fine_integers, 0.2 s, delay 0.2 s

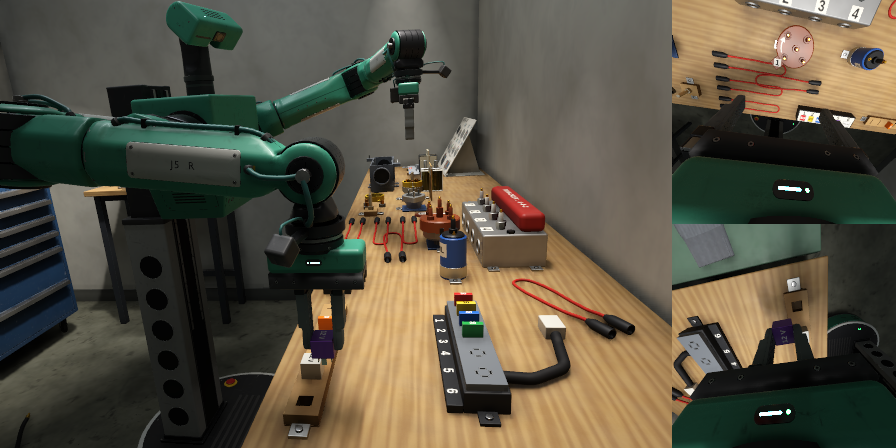R 473 -662 100, -1 -1 -100, -100 0 1, 27. L 589 19 297, 0 0 -100, 0 -100 0, 110. Base. Camera 581 -1149 377, -16 95 -26, 99 15 -7
47276,-66231,10042,22162,-22111,10,2678,58896,1858,29660,-31388,-4,29,11000,0,0,0

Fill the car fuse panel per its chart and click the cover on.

55497,-63108,10660,22203,-22140,22,5,58932,1869,29624,-31391,-4,53,11000,0,0,0
